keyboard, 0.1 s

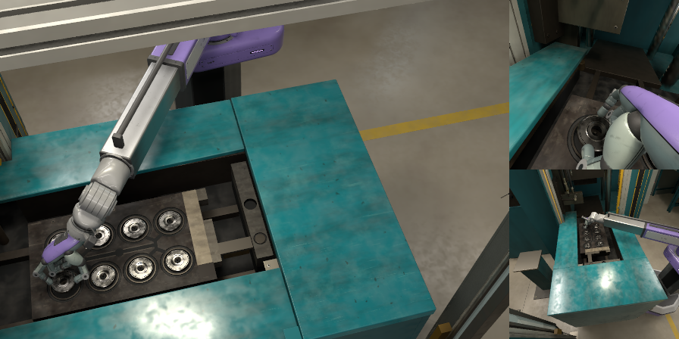R -430 1348 618, 8 88 -46, -99 2 -13, 23, tips 16 18 108, 16 80 106, 7 32 70, -8 29 64, -17 31 57. Base. Camera 1475, 1 82 57, 100 -1 0

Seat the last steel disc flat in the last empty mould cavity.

> f4 x14
